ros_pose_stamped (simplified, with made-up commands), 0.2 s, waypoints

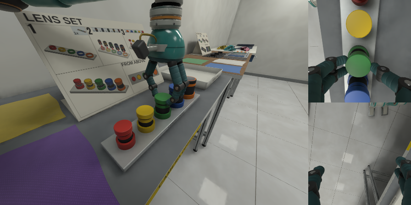R 411 -295 255, 1 0 -100, 0 100 0, 126, tips 0 -75 146, 12 74 147, -12 74 147. L 433 95 77, 1 -1 -100, 38 93 0, 39, tips 0 27 144, 12 -29 146, -12 -28 146. Base. Head 20 32. Camera 189 31 210, 80 29 -53, 34 -94 0
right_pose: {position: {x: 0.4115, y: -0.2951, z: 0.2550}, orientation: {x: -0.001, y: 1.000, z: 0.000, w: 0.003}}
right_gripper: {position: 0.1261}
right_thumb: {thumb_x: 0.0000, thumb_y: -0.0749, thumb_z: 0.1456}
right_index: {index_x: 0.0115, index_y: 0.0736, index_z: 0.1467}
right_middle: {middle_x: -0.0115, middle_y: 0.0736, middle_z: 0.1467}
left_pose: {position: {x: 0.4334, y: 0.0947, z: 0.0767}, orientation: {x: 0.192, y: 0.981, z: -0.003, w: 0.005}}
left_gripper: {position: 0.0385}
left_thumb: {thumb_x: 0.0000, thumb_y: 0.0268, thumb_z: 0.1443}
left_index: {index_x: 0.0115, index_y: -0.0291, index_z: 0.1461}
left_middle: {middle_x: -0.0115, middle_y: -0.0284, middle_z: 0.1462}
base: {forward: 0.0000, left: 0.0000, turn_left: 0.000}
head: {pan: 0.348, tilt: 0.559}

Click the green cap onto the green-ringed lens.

right_pose: {position: {x: 0.4119, y: -0.2951, z: 0.2549}, orientation: {x: -0.001, y: 1.000, z: 0.000, w: 0.003}}
left_pose: {position: {x: 0.4334, y: 0.0947, z: 0.0707}, orientation: {x: 0.191, y: 0.981, z: -0.002, w: 0.004}}
left_gripper: {position: 0.0238}
left_thumb: {thumb_x: 0.0000, thumb_y: 0.0073, thumb_z: 0.1376}
left_index: {index_x: 0.0115, index_y: -0.0131, index_z: 0.1422}
left_middle: {middle_x: -0.0115, middle_y: -0.0131, middle_z: 0.1423}
head: {pan: 0.346, tilt: 0.558}
